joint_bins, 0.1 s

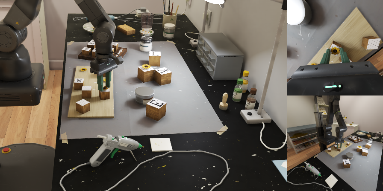R joints 12 37 106 0 36 -145, 436 -145 64, 0 0 -100, -73 -68 0, 32. Torso joints 416. Base. Camera 371 -1443 764, 15 86 -49, 99 -15 5

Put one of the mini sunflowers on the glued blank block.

128 128 128 128 128 128 97 128 128 128 128
